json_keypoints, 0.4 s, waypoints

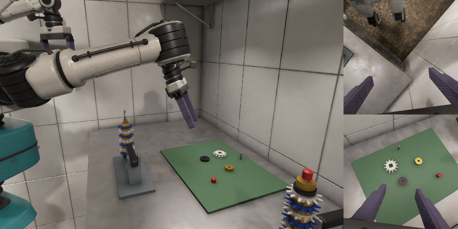R 499 -463 1010, 5 -41 -91, -99 -15 1, 67. L 427 107 1200, 0 0 -100, 0 100 0, 128. Base. Camera -247 -697 1272, 88 38 -29, 39 -92 -1
{"right": {"points": [493.1, -413.5, 1118.9, 542.4, -456.3, 1009.2, 456.5, -469.3, 1010.1]}, "left": {"points": [427.0, 106.8, 1320.3, 427.1, 180.7, 1200.2, 427.3, 32.7, 1200.3]}, "base": [0.0, 0.0, 0.000]}

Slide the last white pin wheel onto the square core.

{"right": {"points": [554.4, -512.4, 1016.5, 601.6, -559.8, 907.8, 515.0, -566.7, 907.9]}, "left": {"points": [427.2, 107.0, 1320.0, 427.2, 180.9, 1199.9, 427.4, 32.9, 1200.0]}}
